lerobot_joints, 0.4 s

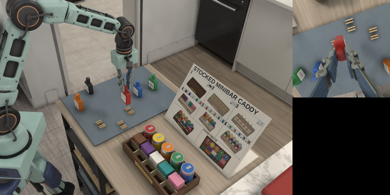R joints -49 25 -15 95 7 62 86, 430 304 1091, 0 0 -100, -82 -57 0, 19. Torso joints 418. Base. Camera 541 -671 1909, -1 74 -67, 100 4 2
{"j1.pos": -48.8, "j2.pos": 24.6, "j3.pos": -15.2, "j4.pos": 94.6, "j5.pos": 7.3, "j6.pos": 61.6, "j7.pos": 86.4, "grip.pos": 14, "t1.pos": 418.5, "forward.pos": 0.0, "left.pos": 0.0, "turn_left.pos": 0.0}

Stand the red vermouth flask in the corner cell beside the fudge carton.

{"j1.pos": -39.1, "j2.pos": 23.3, "j3.pos": -17.2, "j4.pos": 96.6, "j5.pos": 7.5, "j6.pos": 61.1, "j7.pos": 73.9, "grip.pos": 7, "t1.pos": 418.5, "forward.pos": -0.1, "left.pos": 0.0, "turn_left.pos": 0.0}
